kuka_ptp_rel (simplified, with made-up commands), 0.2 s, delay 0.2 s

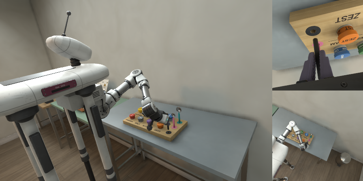R joints 4 111 98 135 -72 -101 -137, 504 -322 106, 66 -1 -75, 1 100 0, 10. Torso joints 666. Base. Camera -228 -841 649, 67 68 -31, 67 -73 -16

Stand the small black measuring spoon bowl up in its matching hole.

PTP_REL {A1 0.04, A2 -0.06, A3 0.05, A4 -0.06, A5 0.07, A6 0.00, A7 0.02}
GRIP(0.2)
